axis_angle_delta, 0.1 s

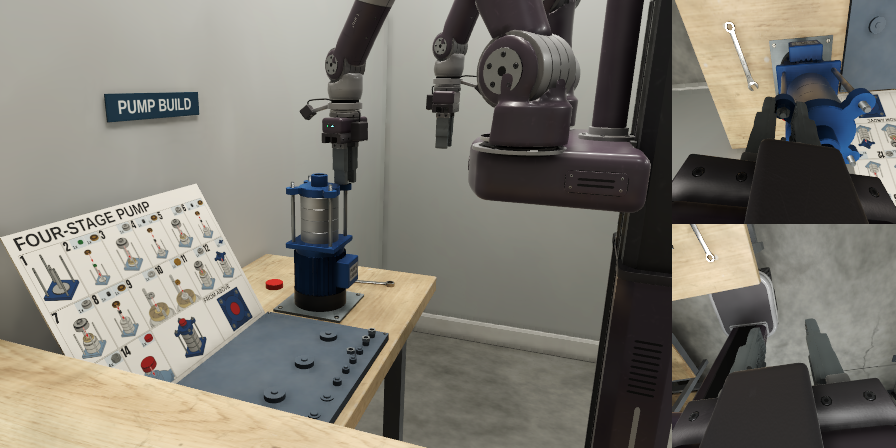R 288 -294 1043, 1 0 -100, 6 -100 0, 44. L 417 9 994, -1 0 -100, 21 98 0, 20. Base. Camera -24 996 1180, 41 -88 -26, -91 -42 0

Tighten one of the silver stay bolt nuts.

right position: 0.0 0.0 0.0
left position: 0.0 0.0 0.0; rotation: 0.01 0.01 1.00 9.5; gripper: 2.7
